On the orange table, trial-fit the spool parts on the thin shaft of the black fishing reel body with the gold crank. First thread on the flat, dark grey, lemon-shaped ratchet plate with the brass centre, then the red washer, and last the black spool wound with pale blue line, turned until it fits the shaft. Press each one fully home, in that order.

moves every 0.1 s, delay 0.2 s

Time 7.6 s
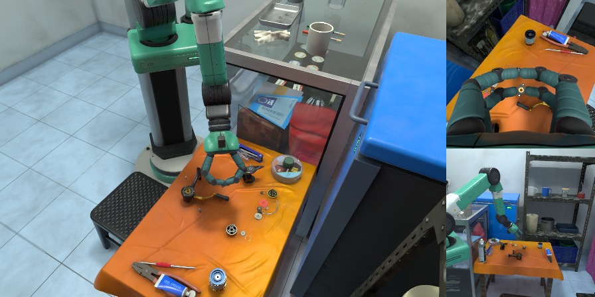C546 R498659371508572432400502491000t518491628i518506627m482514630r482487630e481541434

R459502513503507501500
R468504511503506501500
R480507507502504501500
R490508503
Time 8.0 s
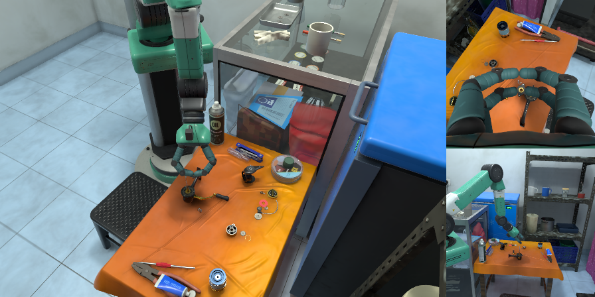C546 R478659377500575434400501501000t518491628i518506627m482514630r482487630e472538433

R496507501
R499505500
R500503500
R500502500
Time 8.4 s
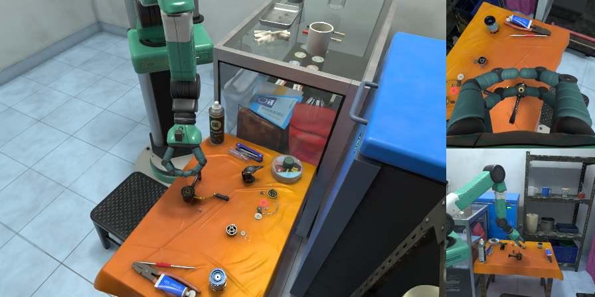C546 R472662379497576435400500504000t518491628i518506627m482514630r482487630e469539431

hold
hold
hold
R501501500
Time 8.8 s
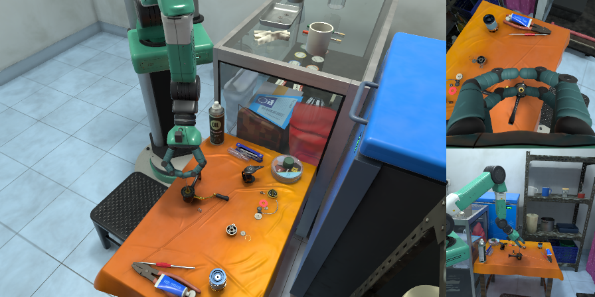C546 R472663379497576436400500504000t518491628i518506627m482514630r482487630e469540430

R502503501
hold
hold
hold
hold
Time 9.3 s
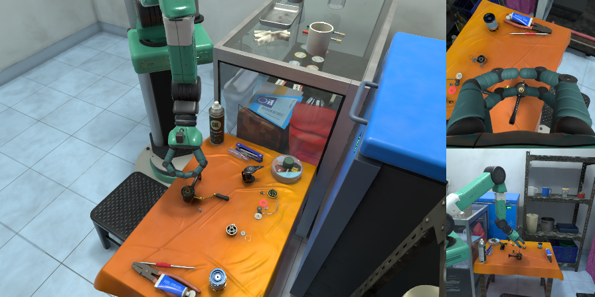C546 R473663379497576436400500504000t518491628i518506627m482514630r482487630e470541430

hold
hold
hold
R500500499
R501500499500499501500
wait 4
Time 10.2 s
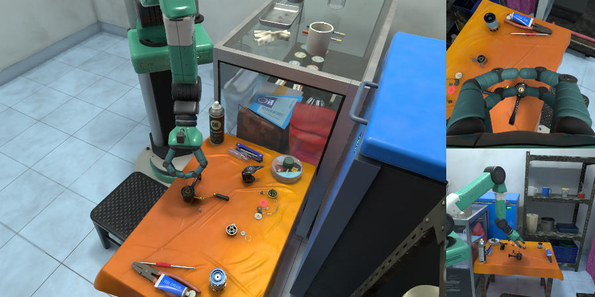C546 R473663379497576436400499503000t518491628i518506627m482514630r482487630e470541430

hold
hold
hold
R499500500500502499500
R499500500500503498500
R499500500500502498500
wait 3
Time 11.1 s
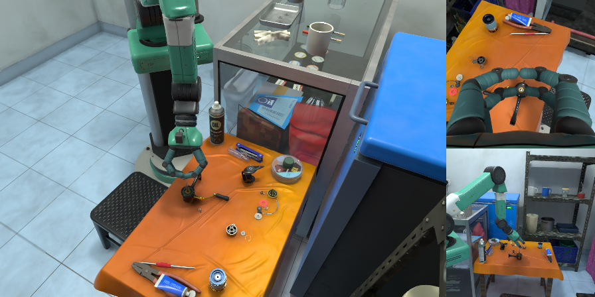C546 R472663379497576436400501506000t518491628i518506627m482514630r482487630e470541430

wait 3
R501500500500499501500
R501500501500498502500
hold
R500500500
hold
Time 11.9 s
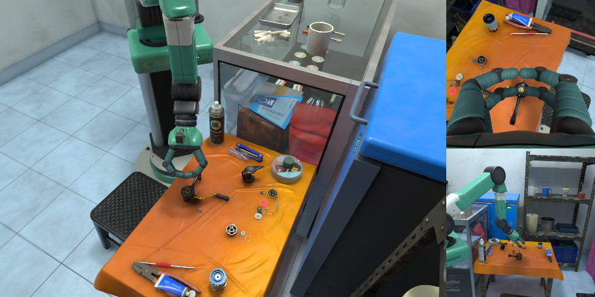C546 R473663379497576436400500505000t518491628i518506627m482514630r482487630e470541430

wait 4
R500500500500498501500
hold
R500500500500499501500
hold
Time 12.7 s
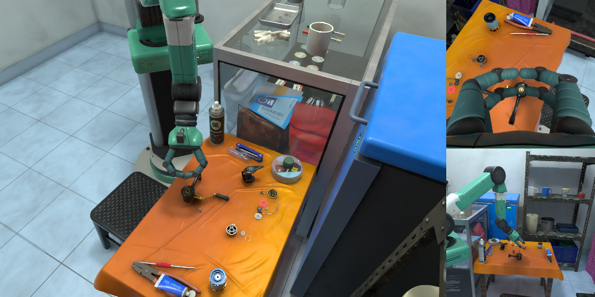C546 R473663379497576436400499503000t518491628i518506627m482514630r482487630e470541430

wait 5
R500502500
R500504500
hold
hold
